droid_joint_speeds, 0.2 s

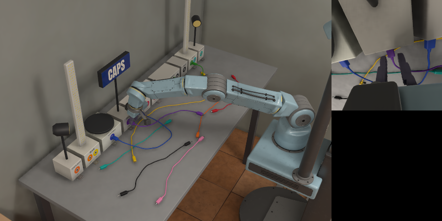R joints -38 65 -24 46 -2 70 6, 709 349 64, 23 -1 -97, -4 -100 -1, 23. Torso joints 464. Base. Camera -167 1444 1286, 41 -65 -64, -84 -54 1

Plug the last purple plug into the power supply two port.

[-0.18, -0.13, -0.22, 0.21, 0.02, 0.06, 0.61, 0.69, 0.000, 0.000, 0.000, 0.00]
